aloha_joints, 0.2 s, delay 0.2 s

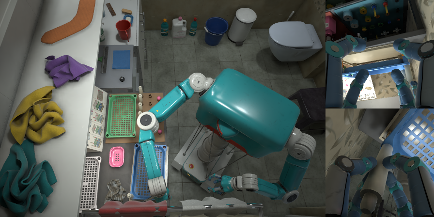R joints 76 33 -63 71 -97 81 28, 564 -104 166, 8 20 -98, -91 -38 -15, 16, tips 0 -14 122, 14 0 122, 0 15 122, -15 0 122. L joints 20 28 -35 136 -143 87 131, 354 79 125, 37 -53 -76, 46 82 -34, 50, tips 0 32 123, 32 0 123, 0 -32 123, -32 0 123. Torso joints 525. Base. Camera 601 -95 1316, -35 -24 -91, -59 81 1
[0.345, 0.489, -0.607, 2.366, -2.500, 1.510, 2.279, 0.40, 0.000, 0.032, 0.123, 0.032, 0.000, 0.123, 0.000, -0.032, 0.123, -0.032, 0.000, 0.123, 1.327, 0.572, -1.098, 1.239, -1.687, 1.421, 0.482, 0.13, 0.000, -0.014, 0.122, 0.014, 0.000, 0.122, 0.000, 0.015, 0.122, -0.015, 0.000, 0.122, 0.525, 0.000, 0.000, 0.000]

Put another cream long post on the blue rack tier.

[0.346, 0.488, -0.607, 2.363, -2.499, 1.509, 2.278, 0.40, 0.000, 0.032, 0.123, 0.032, 0.000, 0.123, 0.000, -0.032, 0.123, -0.032, 0.000, 0.123, 1.316, 0.569, -1.103, 1.234, -1.693, 1.409, 0.476, 0.00, 0.000, 0.015, 0.098, -0.025, 0.000, 0.084, -0.001, -0.025, 0.083, 0.025, 0.000, 0.083, 0.525, 0.000, 0.000, 0.000]
